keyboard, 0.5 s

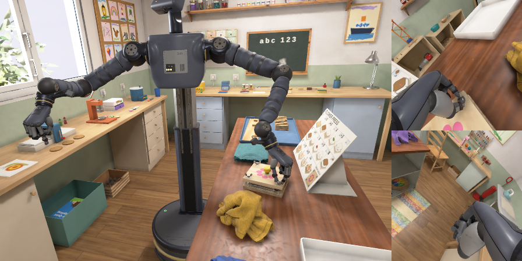R -598 334 883, -1 100 0, -11 0 -99, 0, tips 21 44 80, 17 48 125, 6 43 74, -10 40 66, -22 39 60. L 324 556 896, -7 100 -7, -73 0 68, 2, tips 16 -35 124, 16 -59 126, 7 -44 69, -10 -40 62, -21 -39 56. Base. Camera 629, -2 34 94, 100 5 0

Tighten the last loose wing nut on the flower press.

L> i2 e11 l2 x2 thumb -1 -1 0 middle 0 0 -1 ring 0 -1 -1
